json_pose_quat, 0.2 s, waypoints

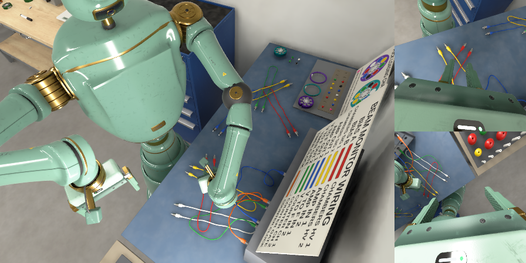R 419 -224 405, 0 0 -100, 0 -100 0, 110. L 376 71 112, -67 19 -72, 27 96 1, 28. Base. Camera 749 -115 993, -52 23 -82, 55 83 -11
{"right": {"position": [0.419, -0.224, 0.405], "rotation": [0.000, -1.000, 0.000, 0.001], "gripper": 0.110}, "left": {"position": [0.376, 0.071, 0.112], "rotation": [0.371, -0.122, -0.919, -0.056], "gripper": 0.028}, "base": [0.000, 0.000, 0.000]}

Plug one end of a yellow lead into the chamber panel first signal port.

{"right": {"rotation": [0.000, -1.000, 0.000, 0.000]}, "left": {"position": [0.362, 0.071, 0.103], "rotation": [0.371, -0.046, -0.927, -0.025]}}
